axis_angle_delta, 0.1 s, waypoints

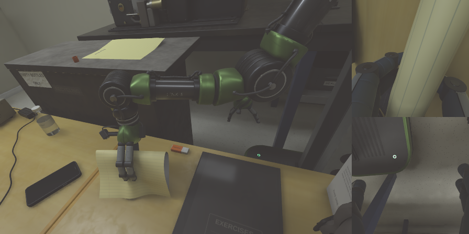R 275 -69 587, -11 -8 -99, 99 -5 -10, 126, tips 0 -75 146, 12 74 147, -12 74 147. L 524 536 820, -18 63 -76, 23 -72 -65, 0, tips 0 7 144, 12 -6 146, -12 -6 145. Camera 252 729 1219, 38 -70 -60, -91 -38 -13

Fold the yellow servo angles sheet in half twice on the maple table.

right position: 0.0 0.0 0.0; rotation: 0.63 -0.52 0.57 0.5
left position: 0.5 -1.8 -3.2; rotation: 0.30 0.44 -0.85 1.9; gripper: 0.1; thumb: 0.0 -0.7 -0.3; index: 0.0 0.6 -0.2; middle: 0.0 0.5 -0.1
